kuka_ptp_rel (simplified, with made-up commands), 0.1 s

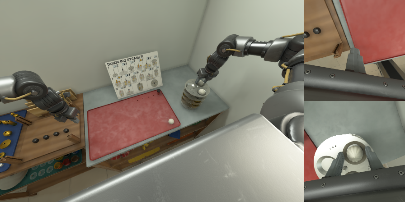R joints 99 69 -116 93 -63 -5 -51, 504 -553 207, 20 -5 -98, -26 -97 0, 52. L joints 95 34 -116 100 -67 1 -55, 520 267 187, 0 0 -100, -50 -87 0, 0. Torso joints 860. Base. Head -22 54. Camera 118 -27 746, 54 -22 -81, -37 -93 0

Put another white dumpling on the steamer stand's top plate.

R: GRIP(52.5)
L: GRIP(0.5)
